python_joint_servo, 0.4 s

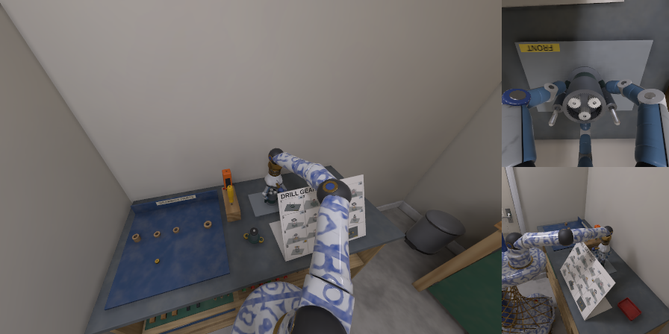R joints -145 -71 -114 65 -61 78 -44, 649 -62 68, 0 1 -100, 40 92 0, 66, tips 0 -41 143, 36 21 143, -35 20 143. Torso joints 576. Base. Camera 26 139 753, 78 -11 -61, -13 -99 0
arm.servo_j([-2.528, -1.234, -1.995, 1.142, -1.072, 1.354, -0.765])
arm.gripper.move(0.066)
arm.move_thumb(0.000, -0.041, 0.143)
arm.move_index(0.036, 0.021, 0.143)
arm.move_middle(-0.035, 0.020, 0.143)
torso.move(0.576)
base.move(0.000, 0.000, 0.000)

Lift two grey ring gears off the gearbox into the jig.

arm.servo_j([-2.528, -1.238, -1.997, 1.144, -1.075, 1.347, -0.762])
arm.gripper.move(0.060)
arm.move_thumb(0.000, -0.037, 0.138)
arm.move_index(0.031, 0.018, 0.137)
arm.move_middle(-0.031, 0.018, 0.137)
